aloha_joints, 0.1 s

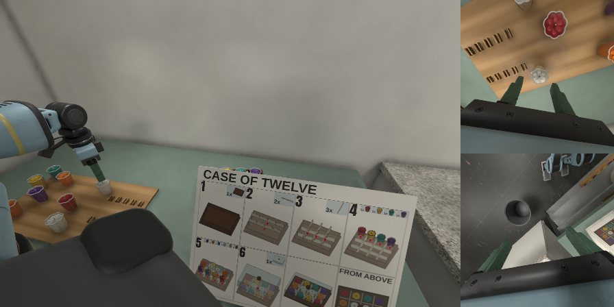R joints 119 74 -83 137 102 -97 64, 329 -303 189, 0 1 -100, 0 100 1, 110. L joints 104 113 -89 90 94 -83 -28, 218 717 105, 1 -1 -100, 7 100 -1, 55. Torso joints 445. Base. Head 42 35. Camera 156 59 526, 61 55 -57, 67 -74 0
[1.816, 1.976, -1.554, 1.568, 1.641, -1.455, -0.481, 0.50, 2.081, 1.293, -1.454, 2.390, 1.777, -1.701, 1.111, 1.00, 0.445, 0.000, 0.000, 0.000, 0.734, 0.609]

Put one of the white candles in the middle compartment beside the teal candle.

[1.805, 1.974, -1.581, 1.568, 1.643, -1.416, -0.481, 0.50, 2.088, 1.293, -1.448, 2.391, 1.783, -1.706, 1.114, 1.00, 0.444, 0.000, 0.000, 0.000, 0.733, 0.610]
